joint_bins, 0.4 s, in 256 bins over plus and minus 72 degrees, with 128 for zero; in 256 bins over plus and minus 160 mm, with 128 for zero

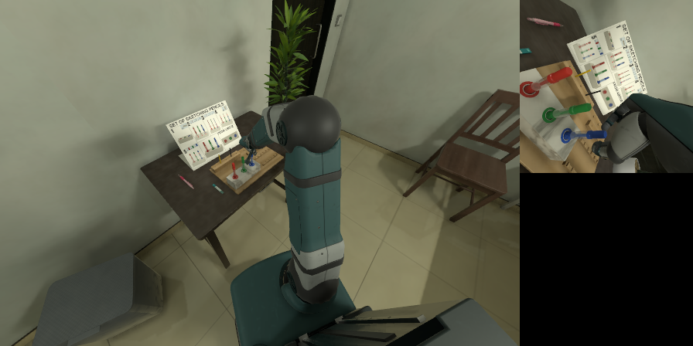R joints 2 21 114 -2 -36, 639 -24 154, 24 -36 -90, 90 44 6, 12, tips 15 27 124, 16 65 125, 7 44 66. Torso joints 529. Base. Camera 14 148 728, 62 -21 -75, -32 -95 0

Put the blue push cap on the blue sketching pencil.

128 124 127 133 128 38 128 128 128 128 128 128 127 128 134 128 128 128 128
